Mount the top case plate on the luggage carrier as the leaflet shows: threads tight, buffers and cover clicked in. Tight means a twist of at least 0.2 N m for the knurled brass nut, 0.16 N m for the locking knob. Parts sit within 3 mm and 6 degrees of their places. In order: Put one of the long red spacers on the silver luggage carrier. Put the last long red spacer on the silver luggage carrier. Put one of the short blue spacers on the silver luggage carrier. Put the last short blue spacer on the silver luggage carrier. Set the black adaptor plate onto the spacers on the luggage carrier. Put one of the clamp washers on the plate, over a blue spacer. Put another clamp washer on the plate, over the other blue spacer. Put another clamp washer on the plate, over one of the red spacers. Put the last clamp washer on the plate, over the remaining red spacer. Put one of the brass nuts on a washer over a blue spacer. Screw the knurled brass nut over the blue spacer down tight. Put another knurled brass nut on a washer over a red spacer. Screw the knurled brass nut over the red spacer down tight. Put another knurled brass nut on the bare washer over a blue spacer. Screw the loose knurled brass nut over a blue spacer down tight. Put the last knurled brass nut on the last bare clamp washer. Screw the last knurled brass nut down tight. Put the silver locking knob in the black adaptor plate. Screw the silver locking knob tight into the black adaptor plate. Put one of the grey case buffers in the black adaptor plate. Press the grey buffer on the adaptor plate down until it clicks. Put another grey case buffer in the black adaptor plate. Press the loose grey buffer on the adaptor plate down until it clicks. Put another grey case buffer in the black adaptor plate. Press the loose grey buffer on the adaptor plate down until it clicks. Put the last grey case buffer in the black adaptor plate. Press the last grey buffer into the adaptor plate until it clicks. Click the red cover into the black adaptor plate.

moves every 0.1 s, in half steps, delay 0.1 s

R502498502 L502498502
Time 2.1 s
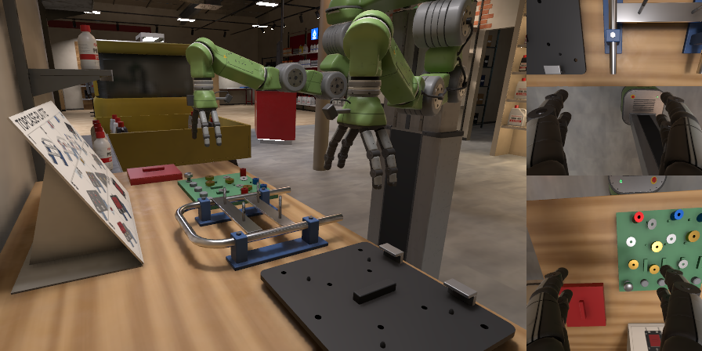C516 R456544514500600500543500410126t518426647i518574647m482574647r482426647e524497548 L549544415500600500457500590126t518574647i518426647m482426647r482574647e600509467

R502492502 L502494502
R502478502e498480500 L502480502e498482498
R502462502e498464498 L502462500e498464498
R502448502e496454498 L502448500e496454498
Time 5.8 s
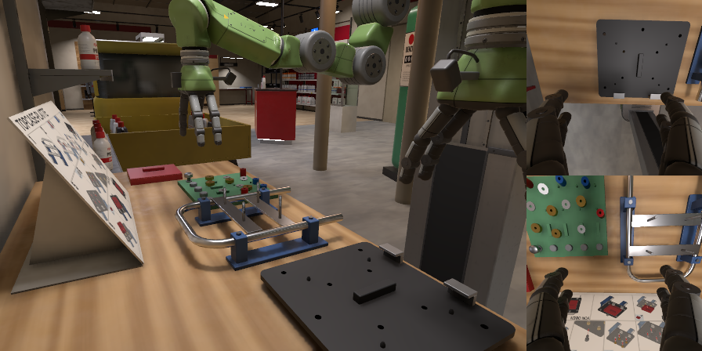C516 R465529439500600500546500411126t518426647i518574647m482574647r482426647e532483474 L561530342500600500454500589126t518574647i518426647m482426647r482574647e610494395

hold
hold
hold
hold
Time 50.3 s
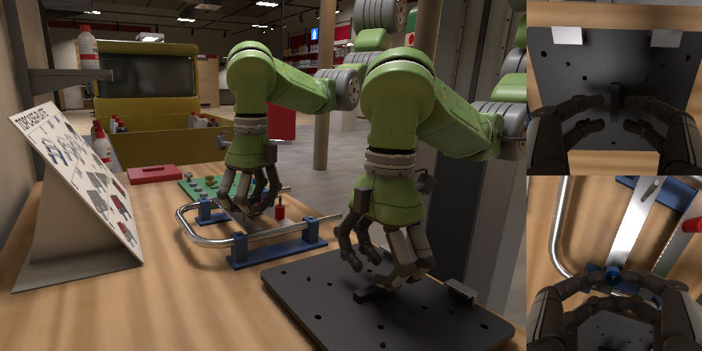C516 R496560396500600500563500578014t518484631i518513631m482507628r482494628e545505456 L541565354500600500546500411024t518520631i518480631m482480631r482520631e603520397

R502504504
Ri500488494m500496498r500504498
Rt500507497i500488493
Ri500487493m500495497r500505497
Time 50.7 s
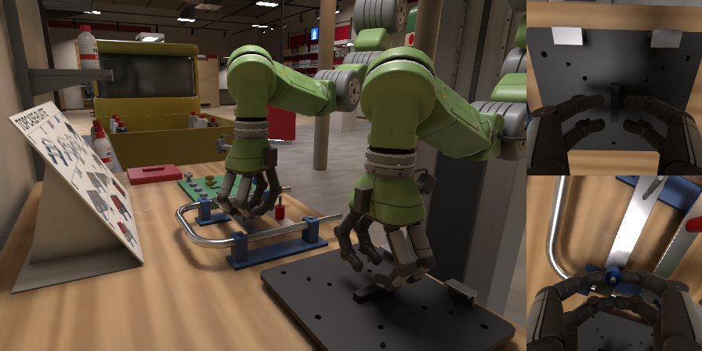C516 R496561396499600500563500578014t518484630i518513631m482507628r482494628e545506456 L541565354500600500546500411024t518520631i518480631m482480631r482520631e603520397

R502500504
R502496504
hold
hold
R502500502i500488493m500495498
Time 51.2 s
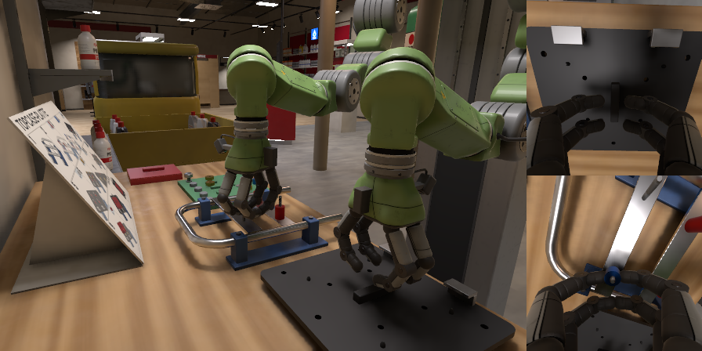C516 R496561396500600500563500578014t518484630i518513631m482507628r482494628e545506456 L541565354500600500546500411024t518520631i518480631m482480631r482520631e603520397

R502502502
R502504502
hold
R500500502t500506497i500488494m500496498r500504498
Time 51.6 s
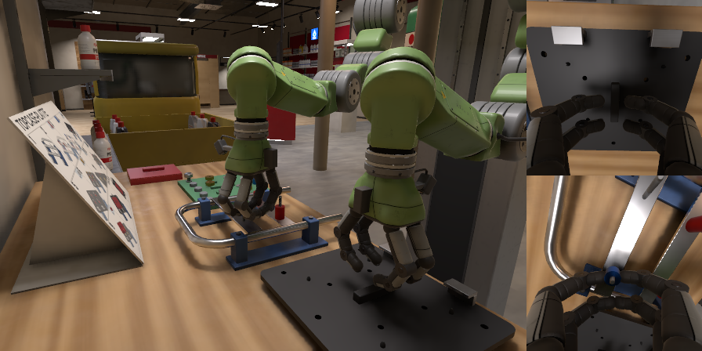C516 R496561396500600500563500578014t518484630i518513631m482507628r482494628e545506456 L541565354500600500546500411024t518520631i518480631m482480631r482520631e603520397

hold
hold
hold
hold
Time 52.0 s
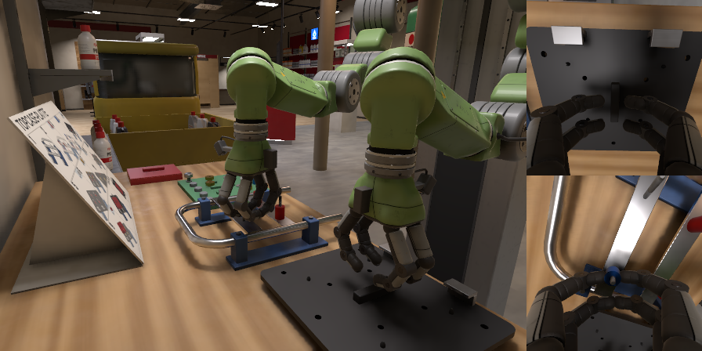C516 R496561396500600500563500578014t518484630i518513631m482507628r482494628e545506456 L541565354500600500546500411024t518520631i518480631m482480631r482520631e603520397

R502498504
hold
hold
R502498502
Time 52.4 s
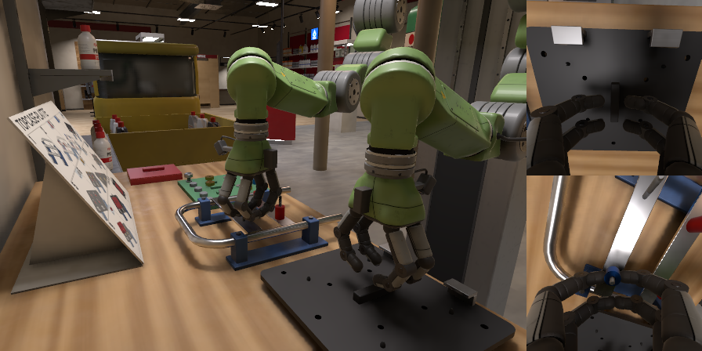C516 R496561396500600500563500578014t518484631i518513631m482507628r482494628e545506456 L541565354500600500546500411024t518520631i518480631m482480631r482520631e603520397

hold
hold
R502510502
R502520502
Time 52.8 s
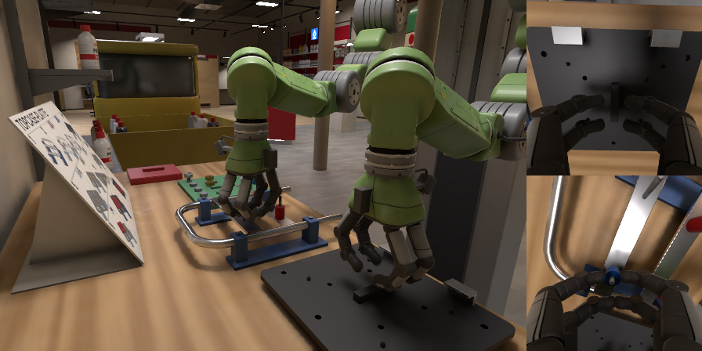C516 R496561396500600500563500578014t518484631i518513631m482507628r482494628e545506456 L541565354500600500546500411024t518520631i518480631m482480631r482520631e603520397

R502516502
hold
hold
hold
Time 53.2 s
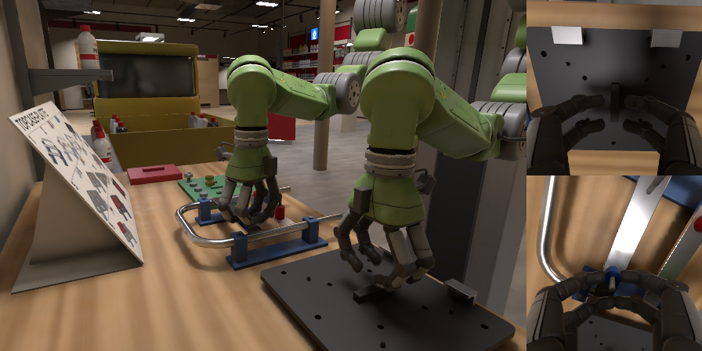C516 R496564396500600500563500578014t518484631i518513631m482507628r482494628e545507456 L541565354500600500546500411024t518520631i518480631m482480631r482520631e603520397

Rt500503499i500494497m500498499r500502499
Rt500499500i500499500m500499500r500501500
Ri500501500m500501500r500499500
Rt500499500i500502500m500502500r500498500
Rt500498500i500502500m500503500r500497500
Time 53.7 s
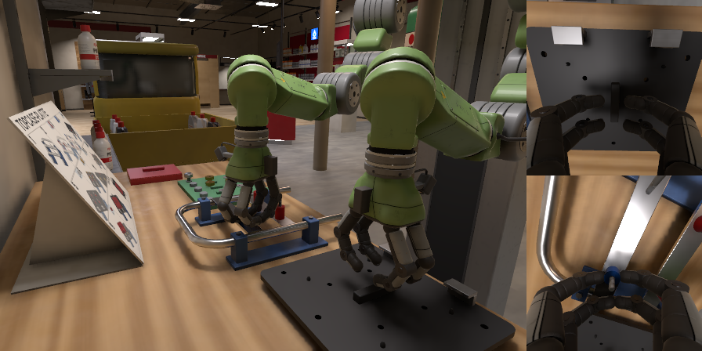C516 R496564396500600500563500578017t518482631i518514631m482508628r482493629e545507456 L541565354500600500546500411024t518520631i518480631m482480631r482520631e603520397

Rt500497500i500503500m500503500r500497500
Rt500493499i500508499m500511501r500488501
Rt500496500i500506500m500511502r500488502
Rt500499500i500504500m500510502r500490502
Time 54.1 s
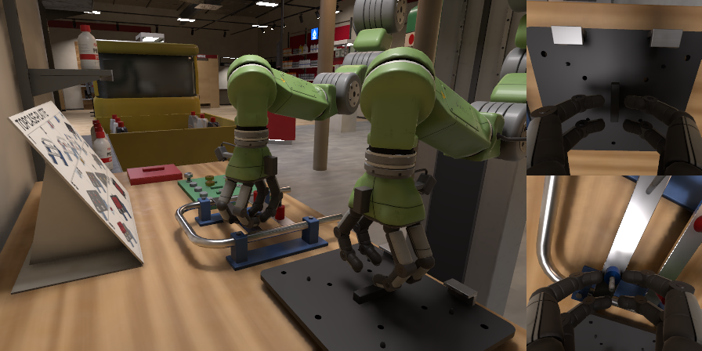C516 R496564396500600500563500578027t518477631i518520631m482514629r482486629e545507456 L541565354500600500546500411024t518520631i518480631m482480631r482520631e603520397

Rt500502500i500501500r500495501
hold
hold
R502484502r500499500
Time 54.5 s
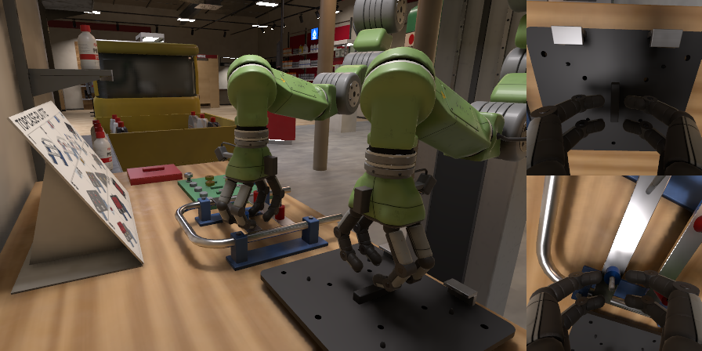C516 R496564396500600500563500578028t518478631i518522631m482521630r482479630e545507456 L541565354500600500546500411024t518520631i518480631m482480631r482520631e603520397

R502456502
R502440522500496500500
R502444557500488500500
R505462591500484500500
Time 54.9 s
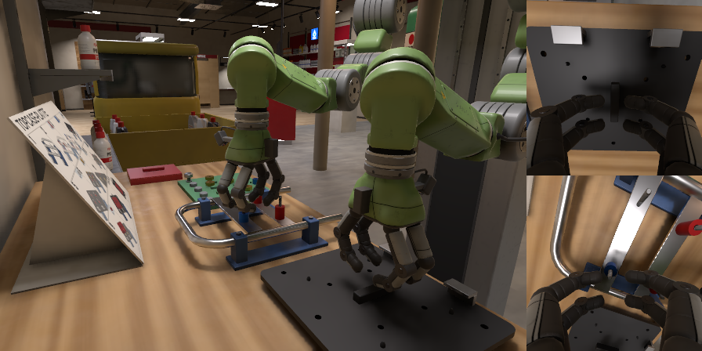C516 R496556399499600500561501579028t518478631i518522631m482522630r482478630e546505457 L541565354500600500546500411024t518520631i518480631m482480631r482520631e603520397

R505482613502480498500
R506496623502478498500
R504502625502478498500
R506502623502478498500
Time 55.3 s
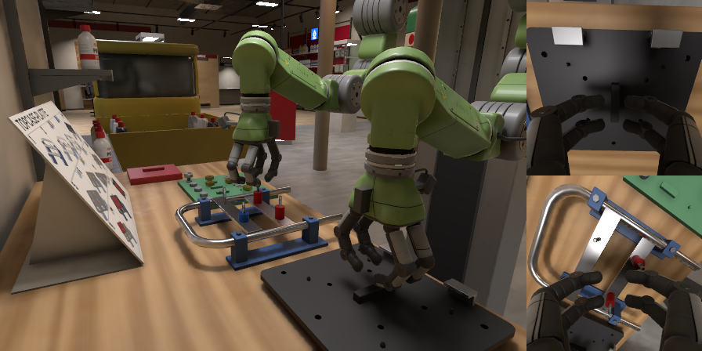C516 R497552425499600499548502588028t518478631i518522631m482522630r482478630e554509476 L541565354500600500546500411024t518520631i518480631m482480631r482520631e603520397

R506502623504478498500
R506502623504478498500
R506502623502478498500
R506506621502478500500
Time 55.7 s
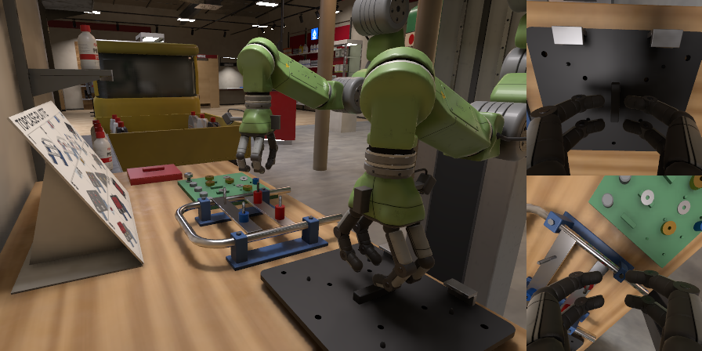C516 R498552447500600499535501594028t518478631i518522631m482522630r482478630e560509486 L541565354500600500546500411024t518520631i518480631m482480631r482520631e603520397

R506514619502478500500
R505526613504478498500
R506538605504480498500
R504548599502480500500
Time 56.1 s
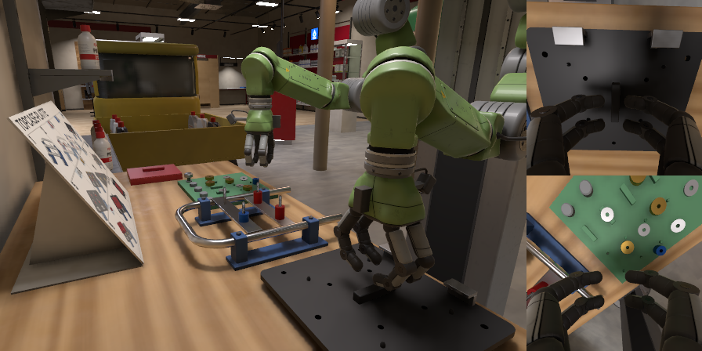C516 R500556470500600499520501598028t518478631i518522631m482522630r482478630e570510496 L541565354500600500546500411024t518520631i518480631m482480631r482520631e603520397

R505554593502480500500
R506552583502484500500
R505546569502488500500
R503532547502492500500
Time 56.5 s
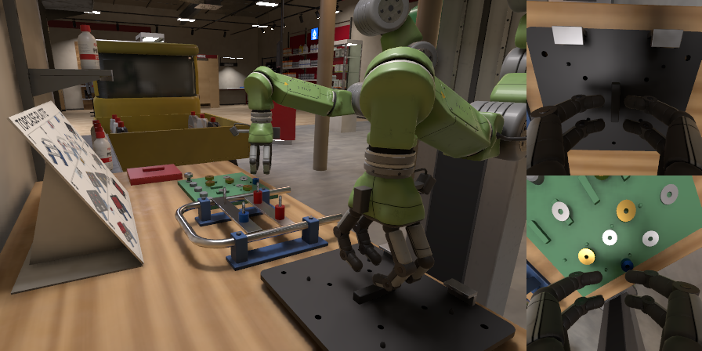C516 R500568490500600499506501600028t518478631i518522631m482522630r482478630e576514500 L541565354500600500546500411024t518520631i518480631m482480631r482520631e603520397

R502514520
hold
hold
hold
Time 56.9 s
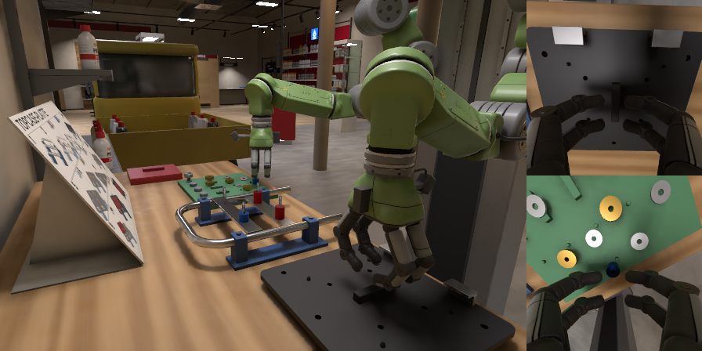C516 R500569493500600500505500600028t518478631i518522631m482522630r482478630e577514500 L541565354500600500546500411024t518520631i518480631m482480631r482520631e603520397

hold
hold
R504500500
hold
R502498498
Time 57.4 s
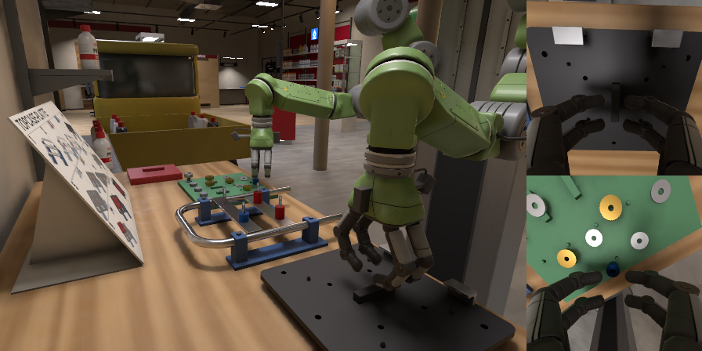C516 R501570493500600500505500600028t518478631i518522631m482522630r482478630e577514500 L541565354500600500546500411024t518520631i518480631m482480631r482520631e603520397

hold
hold
R502512502
R500524502
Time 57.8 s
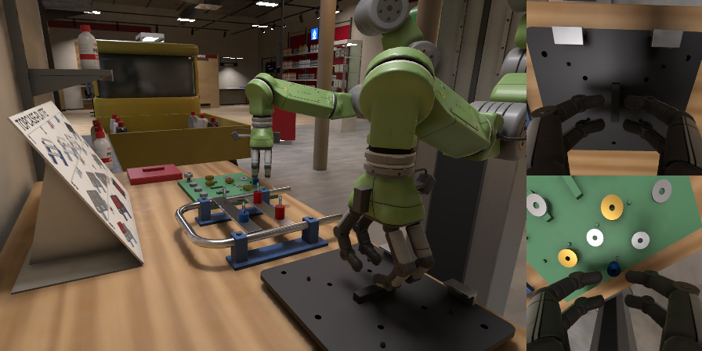C516 R501570492500600500505500600028t518478631i518522631m482522630r482478630e577514500 L541565354500600500546500411024t518520631i518480631m482480631r482520631e603520397

R500526500
R500520500
R502512500
hold
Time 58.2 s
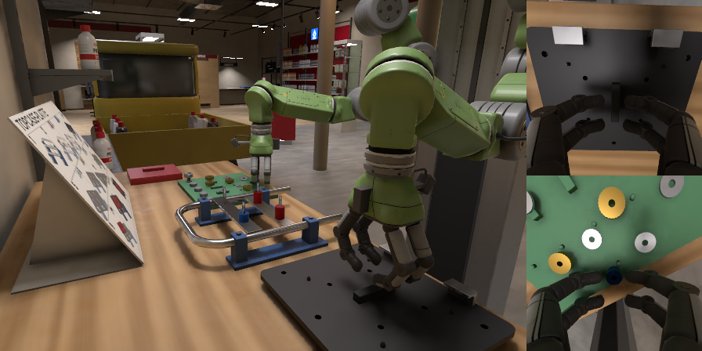C516 R500575492500600500505500600028t518478631i518522631m482522630r482478630e577516500 L541565354500600500546500411024t518520631i518480631m482480631r482520631e603520397

hold
hold
Rt500506500i500494500m500495500r500505500
Rt500511500i500489500m500489500r500511500
Rt500502499i500497498m500497499r500503499
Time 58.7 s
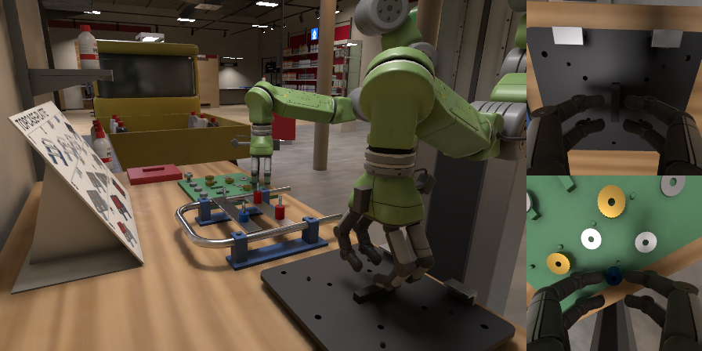C516 R500575493500600500505500600018t518483631i518517631m482517631r482482631e577516500 L541565354500600500546500411024t518520631i518480631m482480631r482520631e603520397

Rt500499500i500499500m500499500r500501500
Rt500496500m500496500r500504500
Rt500501499i500495498m500495498r500505498
Rt500505497i500490495m500491496r500510496
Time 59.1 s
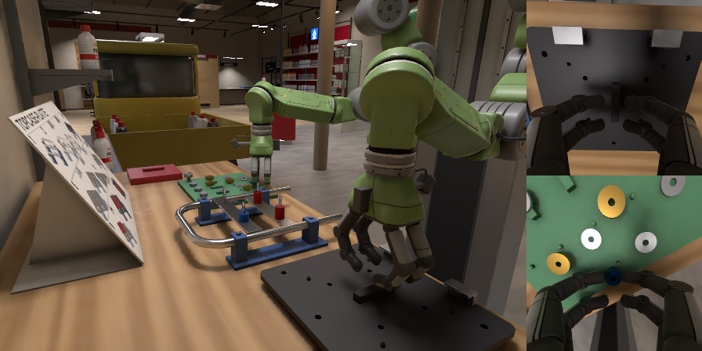C516 R500575493500600500505500600019t518482631i518516631m482514630r482486630e577516500 L541565354500600500546500411024t518520631i518480631m482480631r482520631e603520397

Rt500503500i500498500m500499500r500501500
Rt500502500i500499500m500500501r500500501
Rt500505498i500494498m500497499r500503499
Rt500508496i500488494m500491495r500509495
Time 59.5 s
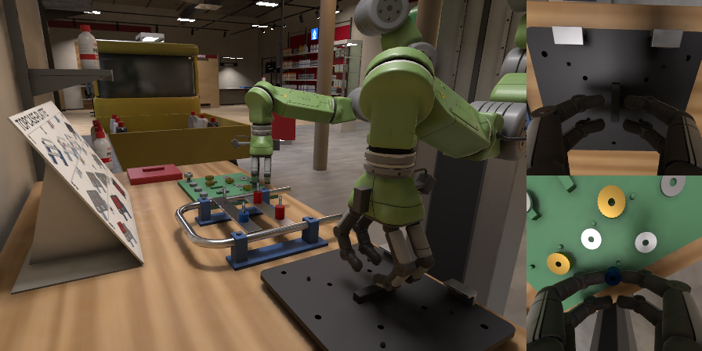C516 R500575492500600500505500600015t518483630i518514630m482510629r482490629e577516500 L541565354500600500546500411024t518520631i518480631m482480631r482520631e603520397

Rt500508496i500488493
R500490496t500509496i500487493m500492496r500508496
R499470486t500509496m500493497r500507497
R495456465
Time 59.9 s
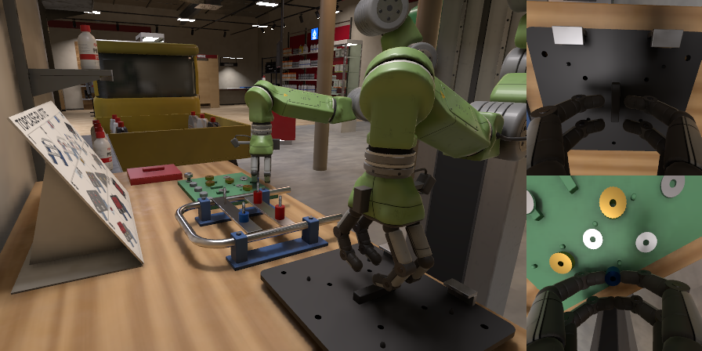C516 R500574492500600500505500600013t518484630i518514630m482506627r482494627e577516500 L541565354500600500546500411024t518520631i518480631m482480631r482520631e603520397

R488450439
R484448420
R484448414
R485450412498500500500t500508496i500488494m500494497r500506497
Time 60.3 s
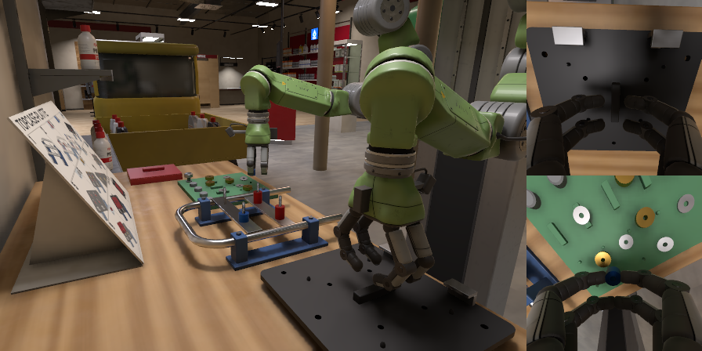C516 R497562476500600501505499600013t518485630i518514630m482506628r482494628e570512497 L541565354500600500546500411024t518520631i518480631m482480631r482520631e603520397

R485452412
R483456408
R482462402m500495497r500505497
R480472396t500507497i500489495
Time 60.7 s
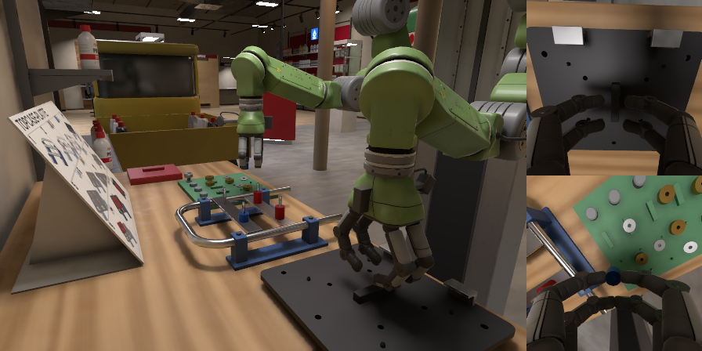C516 R493554459500600501505499600013t518485630i518514630m482506628r482494628e563509492 L541565354500600500546500411024t518520631i518480631m482480631r482520631e603520397

R479482391m500495498
R477492389m500496498r500504498
R479500389i500490495
R482504400t500506497
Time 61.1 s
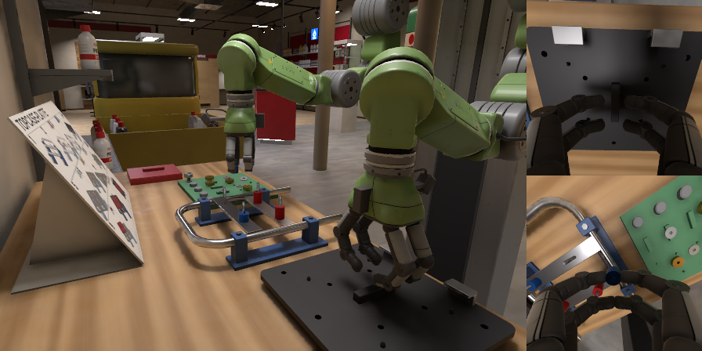C516 R488551433501600501505499600013t518485631i518514631m482506628r482494628e549504477 L541565354500600500546500411024t518520631i518480631m482480631r482520631e603520397

R486508420m500497498r500503498
R491508449i500491496m500497499
R496504480r500503499
hold
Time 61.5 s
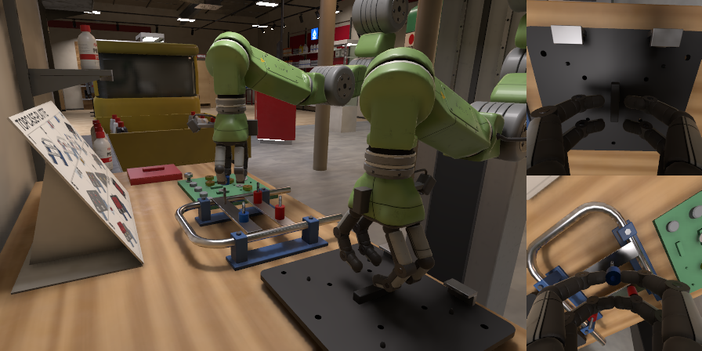C516 R485553421501600501505499600013t518485631i518514631m482506628r482494628e544503469 L541565354500600500546500411024t518520631i518480631m482480631r482520631e603520397

R502500504
Rt500505498m500498499r500502499
hold
Ri500492496
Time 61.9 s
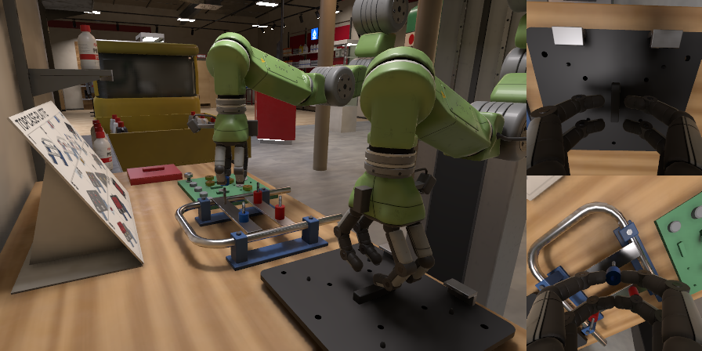C516 R485553421500600500505500600014t518485631i518514631m482506628r482494629e544503469 L541565354500600500546500411024t518520631i518480631m482480631r482520631e603520397

R500500502t500505497
hold
hold
hold
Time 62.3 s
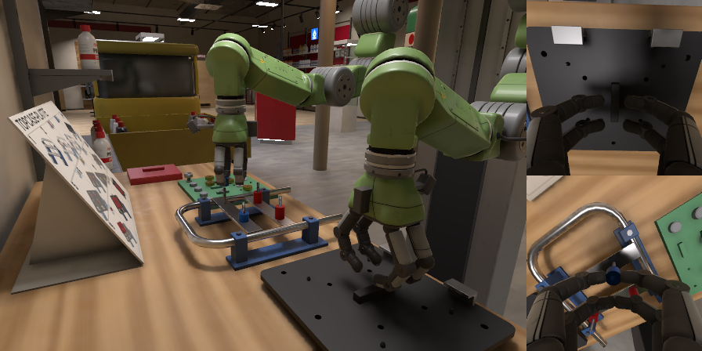C516 R485553421500600500505500600014t518484631i518514631m482506628r482494629e544503470 L541565354500600500546500411024t518520631i518480631m482480631r482520631e603520397

R502502502
R502506502
R502510502
R502514502
R502520502
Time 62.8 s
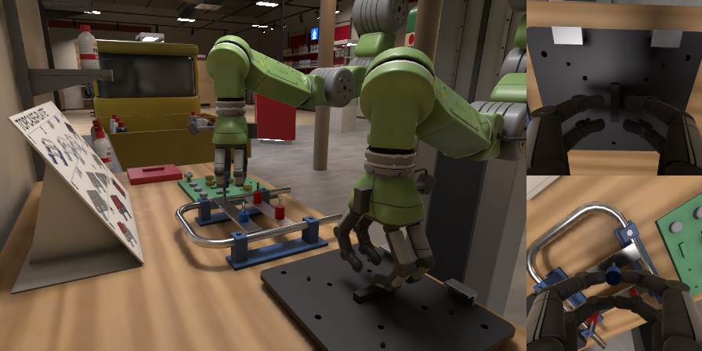C516 R485554421500600500505500600014t518484631i518514631m482506628r482494629e544504470 L541565354500600500546500411024t518520631i518480631m482480631r482520631e603520397

R502524502
R502524502
R502520502
R502512502
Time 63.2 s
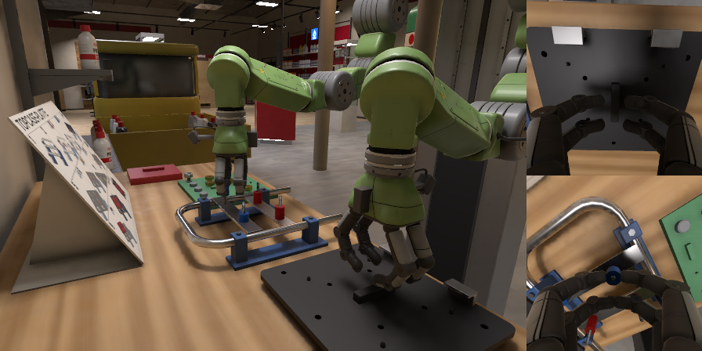C516 R485559421500600500505500600014t518484631i518514631m482506628r482494629e544506470 L541565354500600500546500411024t518520631i518480631m482480631r482520631e603520397

hold
hold
hold
hold
